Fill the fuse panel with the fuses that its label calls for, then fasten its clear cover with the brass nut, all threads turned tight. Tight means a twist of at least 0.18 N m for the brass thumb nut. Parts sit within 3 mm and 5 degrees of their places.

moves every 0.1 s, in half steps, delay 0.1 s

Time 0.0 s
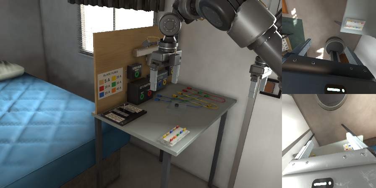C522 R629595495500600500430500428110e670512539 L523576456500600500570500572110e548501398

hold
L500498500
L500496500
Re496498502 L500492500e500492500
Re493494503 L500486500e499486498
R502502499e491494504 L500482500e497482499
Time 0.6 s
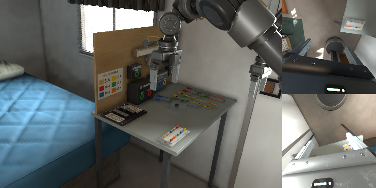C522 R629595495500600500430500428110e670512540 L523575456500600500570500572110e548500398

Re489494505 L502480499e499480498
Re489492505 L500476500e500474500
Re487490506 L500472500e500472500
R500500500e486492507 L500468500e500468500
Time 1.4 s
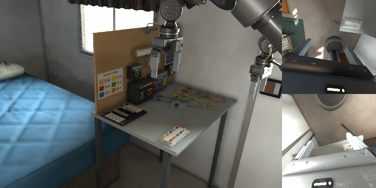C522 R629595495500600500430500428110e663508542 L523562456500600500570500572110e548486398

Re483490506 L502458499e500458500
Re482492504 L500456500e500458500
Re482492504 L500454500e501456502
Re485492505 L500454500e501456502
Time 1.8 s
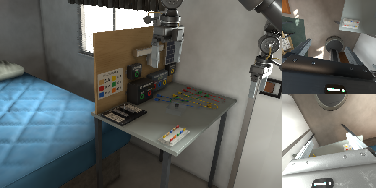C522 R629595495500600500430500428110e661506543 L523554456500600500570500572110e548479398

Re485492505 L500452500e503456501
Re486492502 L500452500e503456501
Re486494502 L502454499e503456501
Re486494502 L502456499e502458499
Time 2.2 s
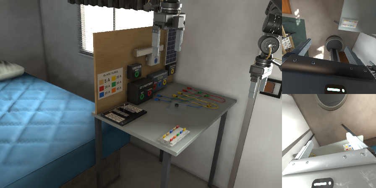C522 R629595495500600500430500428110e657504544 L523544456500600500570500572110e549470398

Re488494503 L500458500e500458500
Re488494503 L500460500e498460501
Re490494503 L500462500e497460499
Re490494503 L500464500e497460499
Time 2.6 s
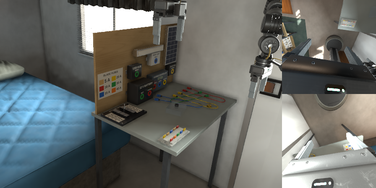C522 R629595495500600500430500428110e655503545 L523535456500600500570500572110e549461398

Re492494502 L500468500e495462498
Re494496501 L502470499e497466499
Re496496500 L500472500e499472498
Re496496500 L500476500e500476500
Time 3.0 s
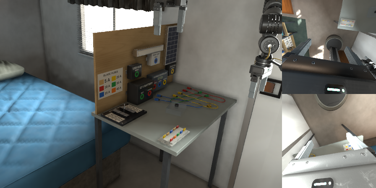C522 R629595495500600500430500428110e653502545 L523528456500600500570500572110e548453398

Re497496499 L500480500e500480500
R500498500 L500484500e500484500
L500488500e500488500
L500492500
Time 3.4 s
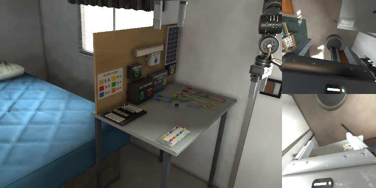C522 R629595494500600500430500428110e652502545 L523524456500600500570500572110e548448398

hold
hold
hold
B501500503
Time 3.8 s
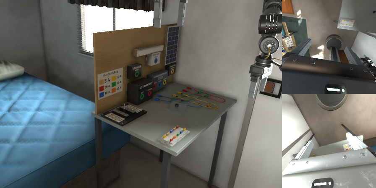C522 R629595495500600500430500428110e652501545 L523523456500600500570500572110e548448398

B505500509
R500498500 B510500519
B515500529
L493502499 B520501539
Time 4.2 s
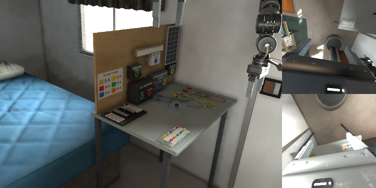C522 R623594495500600500434500425110e643501546 L519522451500600500566500575110e546448394

B525501548
R495500498 L494502496 B529501554
L498500496 B533502561
B536502569
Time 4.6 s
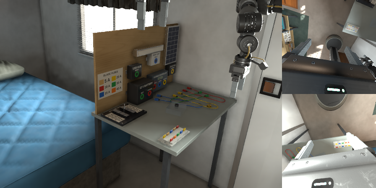C522 R604595494500600500445500417110e622501547 L506523436500600500556500583110e542447385

L499500498 B539503573
B541503575
L498500496 B543503580
B543503581
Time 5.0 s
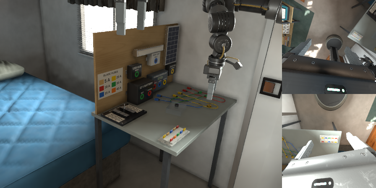C522 R574595486500600500464500407110e581501543 L492522409500600500536500593110e538447367

B543504583
B544504582
R503498496 B543504580
B541503575
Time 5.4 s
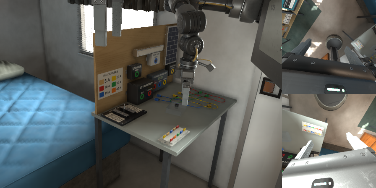C522 R540595468500600500491500400110e526501522 L482522371500600500509500600110e538447341

B539503573
B537503568
B534503563
B530502555
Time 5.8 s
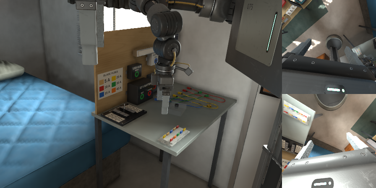C522 R520595451500600500510500400110e500501504 L481523345500600500491500600110e541447328

B526502547
B521501538
R503498505 L503498505 B517501532
L501498506 B511501522
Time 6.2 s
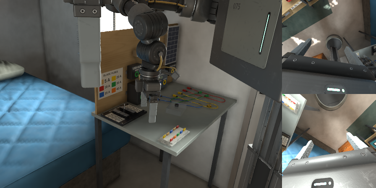C522 R507595435500600500524500403110e477501482 L483523324500600500476500597110e546448315

B506501513
R504500503 L503496505
hold
hold
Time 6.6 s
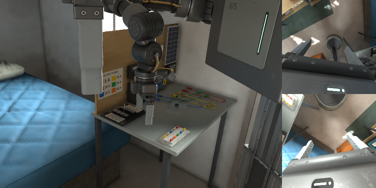C522 R505595433500600500526500403110e474501479 L484523323500600500475500597110e547447314

hold
hold
hold
hold
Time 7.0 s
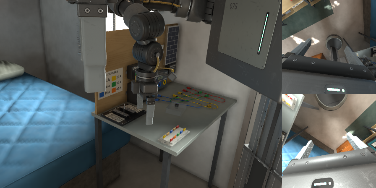C522 R505595433500600500526500403110e474501479 L484522322500600500474500597110e547447314

hold
hold
R502512523500536500460e502490508 B500500500
R504524545500574500460e500498527
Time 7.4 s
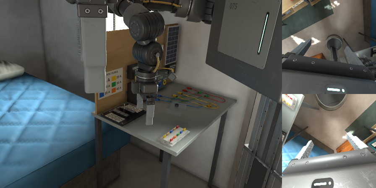C522 R506595433500600500524500403110e474501479 L484522322500600500474500597110e547447314

R504530556500594500460e497516544
R504530560500596500460e496528553
R505532562500598500460e498528552
R506530559500596500460e501526553
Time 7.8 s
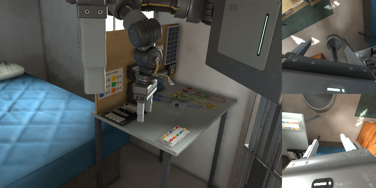C522 R506601445500600500458500409067e474504486 L484522322500600500474500597110e547448314

R506530559500598500460e502530559
R506528559500598500471e508538567
R508524558500598500500
R510526562500598500500
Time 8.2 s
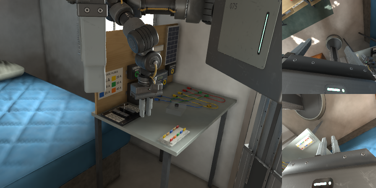C522 R508608459500600500405500468016e475512503 L484523322500600500474500597110e547448314

R510524562500596500500
R510524562500596500500
R510522562501598502500e520514566
R512522561502598499500e523508567
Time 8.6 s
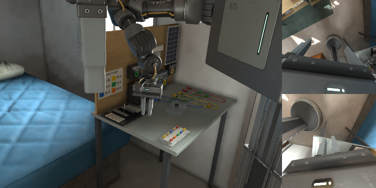C522 R510613473500600500408500538016e479517518 L484522322500600500474500597110e547447314

R513520560500596500500
R513518560500596500500
R514516562500596500500
R513516565500598500500e559524591
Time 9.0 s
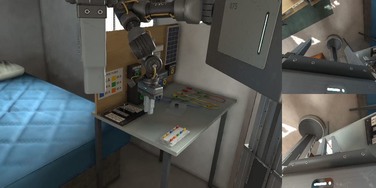C522 R512617484500600500447500585016e484519530 L484522322500600500474500597110e547447314

R515514564500598500500e568526591
R518514565500598500500e568512583
R517512563500596500500
R516510561500596500500
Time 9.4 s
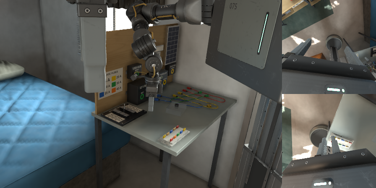C522 R515620499500600499525501597016e501522552 L484522322500600500474500597110e547447314

R518508560502598499500
R520508564502598499500e579496564
R520506564500598500500
R520504566500596500500
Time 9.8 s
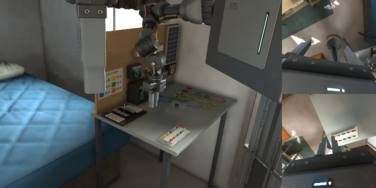C522 R519622511500600500577500564016e513521563 L484523322500600500474500597110e547447314

R521504563500596500500
R520502561501596502500
R522500560500596500500
R522500560500596500500
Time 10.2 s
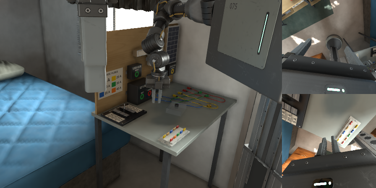C522 R523623524500600500600500498016e531518574 L484522322500600500474500597110e547447314

R521500558502592499500
R518500551500582500500
R511500532500550500500
hold
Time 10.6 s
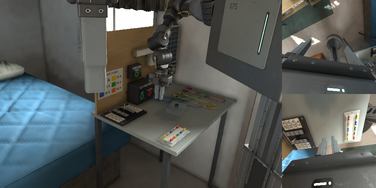C522 R527623536500600500579500439016e545513579 L484522322500600500474500597110e547447314

hold
hold
hold
R516514481
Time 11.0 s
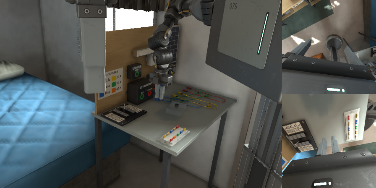C522 R527623536500600500578500437016e547512579 L484522322500600500474500597110e547447314

R531532463
R543544446
R546550438
R548552435500498500500e438568468
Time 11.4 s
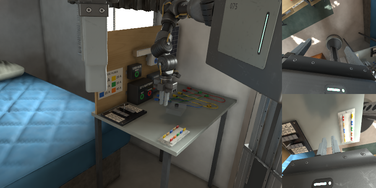C522 R535631526500600500578500437016e535519575 L484522322500600500474500597110e547447314

R550552434
R555554434
R549554436
R546558443
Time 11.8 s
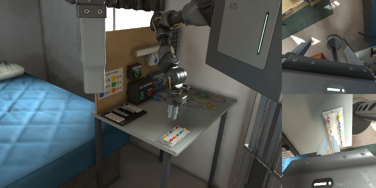C522 R546643512500600500578500438016e525538566 L484522322500600500474500597110e547447314

R535560452
R522556472
R508548489
R502536499
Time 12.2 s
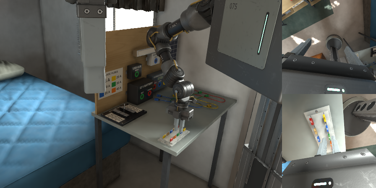C522 R551654506500600500578500438016e523550560 L484522322500600500474500597110e547447314

R500524500
R500512500
hold
R500498500500498500500
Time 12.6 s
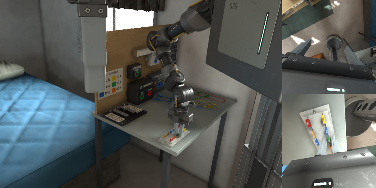C522 R551658506500600500578500438016e523553558 L484522322500600500474500597110e547447314

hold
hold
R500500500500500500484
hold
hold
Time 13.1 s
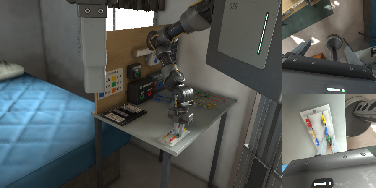C522 R551658506500600500579500438016e523553558 L484522322500600500474500597110e547447314

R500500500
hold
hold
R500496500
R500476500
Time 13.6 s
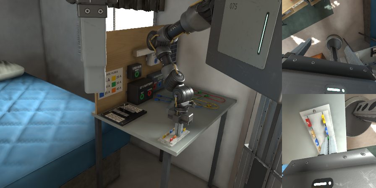C522 R551658506500600500579500438004e523553558 L484522322500600500474500597110e547447314

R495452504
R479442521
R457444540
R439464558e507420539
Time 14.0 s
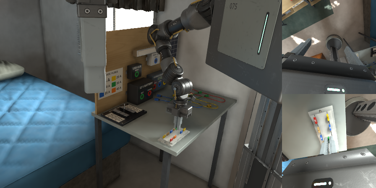C522 R548648508500600500579500439005e524546562 L484522322500600500474500597110e547447314

R429486570e513430532
R424498577e520440528
R424498577e522450523
R425498574
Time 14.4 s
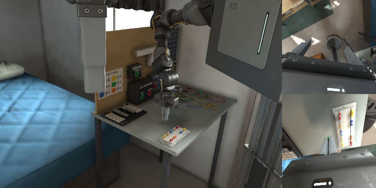C522 R531645525500600500579499439004e528529571 L484522322500600500474500597110e547447314

R424498572
R423498575
R423498575
R423498575
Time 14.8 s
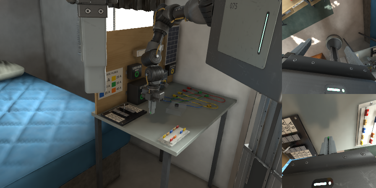C522 R517645539500600500579499439004e530524573 L484522322500600500474500597110e547447314

R423498575
R423498575
R424500572
R421500571
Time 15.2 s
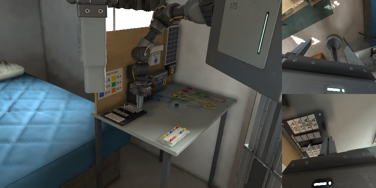C522 R500644555500600500579499439004e530522573 L484522322500600500474500597110e547447314

R423502570
R422506569e457518474
R424510563e449522467
R440520546
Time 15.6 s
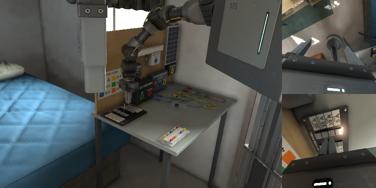C522 R484645569501600499579499438004e523525569 L484522322500600500474500597110e547447314

R466532527
R488532512
R497526504
hold
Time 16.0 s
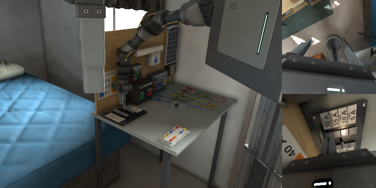C522 R477651574500600500579499438004e516532563 L484522322500600500474500597110e547448314

R502504499
hold
hold
R501502502
R504506503500502500500
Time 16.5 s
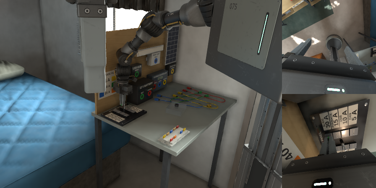C522 R477653574500600500579500438004e515533562 L484522322500600500474500597110e547448314

R503512501
R500514500
R499518498
R499526498
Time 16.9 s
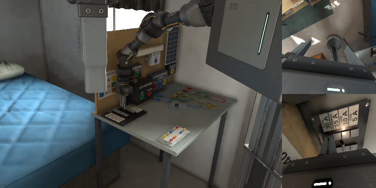C522 R478654574500600500578500438004e515535561 L485522322500600500474500597110e547448314

R500534500
R500540500
R500540500
R500532500
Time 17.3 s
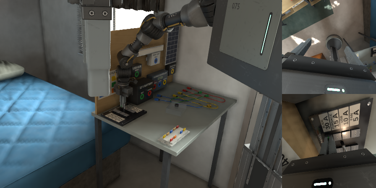C522 R478656574499600500578501437004e514537560 L485523321500600500474499597110e547448314

R500514500
R500500500
R500496500
hold
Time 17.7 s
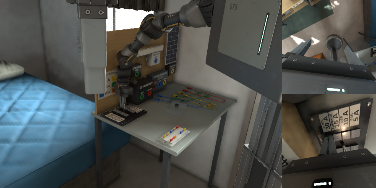C522 R478656574500600500578499438004e515536560 L484523323500600500474500597110e547448314

hold
hold
R500496500500500500512
hold
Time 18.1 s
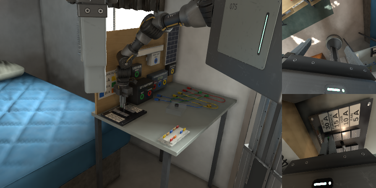C522 R478656574500600500578500438004e515536560 L484522322500600500474500597110e547448314

hold
R502496499
R504494498
R505474496
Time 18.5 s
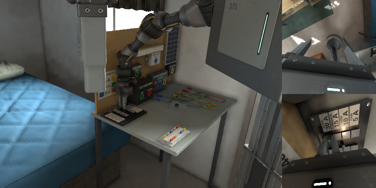C522 R478655574500600500578500438016e515536561 L484522322500600500474500597110e547448314

R513454489
R538456468
R565472446
R579486433
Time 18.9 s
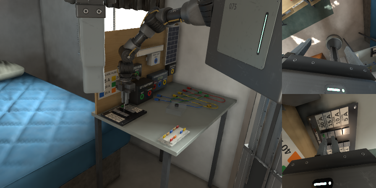C522 R483647570500600500578500438016e520528566 L484522322500600500474500597110e547448314

R582494430
R578498427
R575500426
R575502424
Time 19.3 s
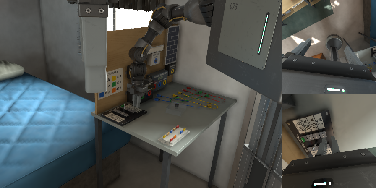C522 R500646555500600500578500438016e528524572 L484522322500600500474500597110e547448314

R576502423e502504499
R576502423e496506497
R575502424
R576502423
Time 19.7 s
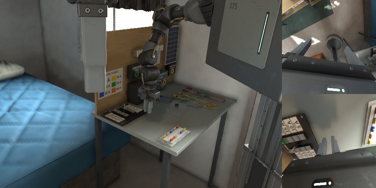C522 R518646537500600500578500438016e529525572 L484522322500600500474500597110e547447314

R573502425
R573502425
R575504424
R570514429e471556467
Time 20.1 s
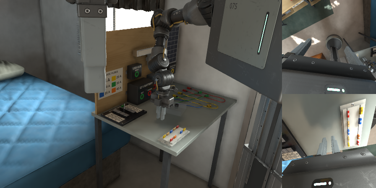C522 R532646523500600500578500438016e527530570 L484522322500600500474500597110e547447314

R563526437e474564464
R540538459e482558467
R520546482e492546475
R505540496
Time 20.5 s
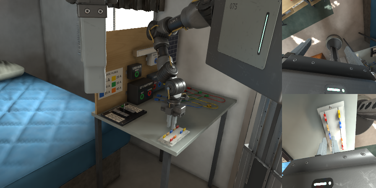C522 R543653512500600500578500438016e523542563 L484522322500600500474500597110e547447314

R500528500
R500514500500498500500
hold
R500500500
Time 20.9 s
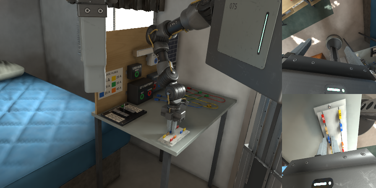C522 R543658512500600500579500438016e522547561 L484522322500600500474500597110e547447314

hold
R500500500500500500484
hold
hold
R500500500
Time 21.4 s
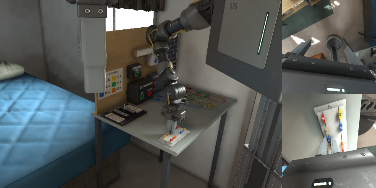C522 R543658512500600500579500438006e522547561 L484522322500600500474500597110e547447314

hold
hold
R500496500
R501474502
R495450504
